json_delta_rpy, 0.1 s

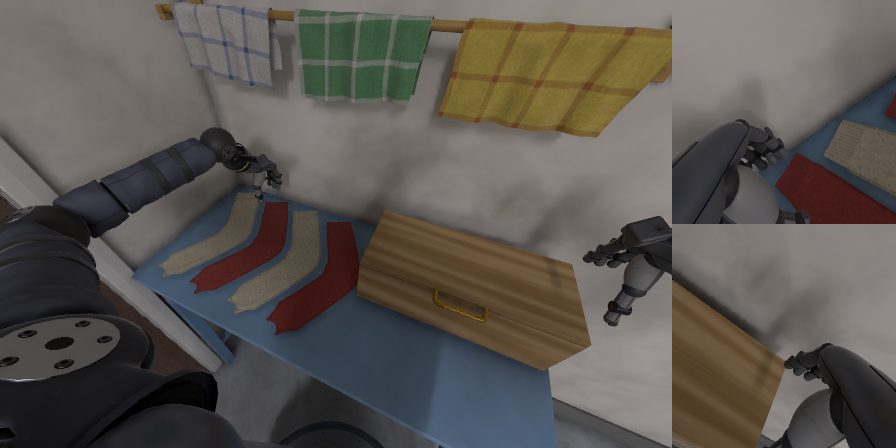R 500 -260 233, 0 0 -100, 100 0 0, 96, tips 15 -12 123, 21 106 124, 4 106 125, -13 107 122, -28 104 102. L 582 464 124, 0 0 -100, -100 0 0, 59, tips 15 -10 125, 21 -84 126, 4 -84 125, -12 -85 122, -27 -87 110. Base. Head 25 45. Camera 124 34 588, 64 30 -71, 42 -91 0

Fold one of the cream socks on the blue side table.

{"left": {"position": {"x": 4.2, "y": 14.7, "z": -4.1}}}
